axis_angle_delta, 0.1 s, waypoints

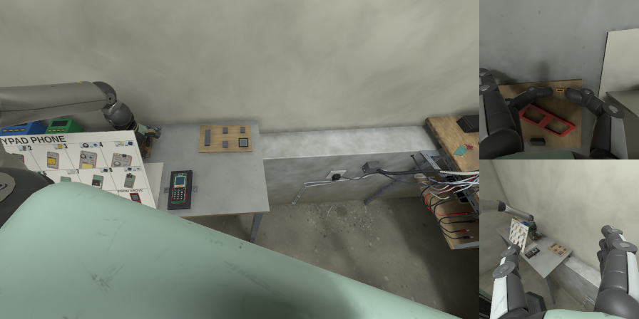R 400 -291 553, 42 90 -15, 91 -42 2, 126, tips 0 -75 145, 23 74 147, 0 74 147, -23 74 147. L 445 536 7, 7 1 -100, -98 -20 -7, 17, tips 0 18 129, 23 -101 130, 0 -16 130, -23 -103 129. Base. Head 19 60. Camera 116 22 752, 47 16 -87, 32 -95 0

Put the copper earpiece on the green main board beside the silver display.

right position: 0.0 0.0 0.0
left position: 0.0 0.0 0.0; rotation: -0.03 -0.03 -1.00 0.2; gripper: 0.7; thumb: 0.0 -0.4 0.0; index: 0.0 -0.2 -0.2; middle: 0.0 0.6 0.0; ring: 0.0 0.0 0.0
base: 0.0 0.1 0.0
head: -0.8 -0.8
